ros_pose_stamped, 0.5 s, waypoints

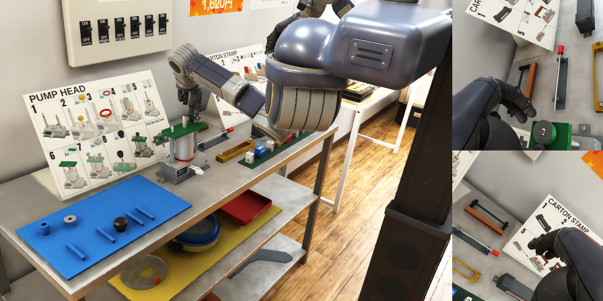R 446 -353 351, 0 0 -100, 100 0 0, 96, tips 15 -12 123, 21 106 124, 4 106 125, -13 107 122, -28 104 102. L 586 -90 173, 4 -1 -100, -55 84 -3, 35, tips 15 -21 124, 24 -71 126, 6 -71 126, -10 -41 65, -22 -40 59. Base. Camera -182 752 643, 53 -71 -46, -78 -63 7
right_pose: {position: {x: 0.4462, y: -0.3531, z: 0.3511}, orientation: {x: -0.707, y: -0.707, z: -0.001, w: 0.002}}
right_gripper: {position: 0.0960}
right_thumb: {thumb_x: 0.0149, thumb_y: -0.0120, thumb_z: 0.1231}
right_index: {index_x: 0.0211, index_y: 0.1056, index_z: 0.1242}
right_middle: {middle_x: 0.0039, middle_y: 0.1063, middle_z: 0.1253}
right_ring: {ring_x: -0.0125, ring_y: 0.1067, ring_z: 0.1216}
right_little: {little_x: -0.0281, little_y: 0.1044, little_z: 0.1022}
left_pose: {position: {x: 0.5864, y: -0.0900, z: 0.1728}, orientation: {x: -0.286, y: 0.958, z: -0.013, w: 0.018}}
left_gripper: {position: 0.0351}
left_thumb: {thumb_x: 0.0154, thumb_y: -0.0208, thumb_z: 0.1244}
left_index: {index_x: 0.0235, index_y: -0.0707, index_z: 0.1255}
left_middle: {middle_x: 0.0062, middle_y: -0.0711, middle_z: 0.1255}
left_ring: {ring_x: -0.0100, ring_y: -0.0408, ring_z: 0.0646}
left_little: {little_x: -0.0217, little_y: -0.0396, little_z: 0.0588}
base: {forward: 0.0000, left: 0.0000, turn_left: 0.000}

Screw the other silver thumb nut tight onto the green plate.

right_pose: {position: {x: 0.4461, y: -0.3531, z: 0.3512}, orientation: {x: -0.707, y: -0.707, z: 0.000, w: 0.002}}
left_pose: {position: {x: 0.5742, y: -0.0839, z: 0.1964}, orientation: {x: -0.289, y: 0.957, z: 0.000, w: -0.001}}
left_gripper: {position: 0.0522}
left_thumb: {thumb_x: 0.0155, thumb_y: -0.0131, thumb_z: 0.1244}
left_index: {index_x: 0.0236, index_y: -0.0807, index_z: 0.1255}
left_middle: {middle_x: 0.0062, middle_y: -0.0801, middle_z: 0.1256}
left_ring: {ring_x: -0.0100, ring_y: -0.0397, ring_z: 0.0663}
left_little: {little_x: -0.0216, little_y: -0.0397, little_z: 0.0588}
base: {forward: -0.0001, left: -0.0001, turn_left: 0.000}
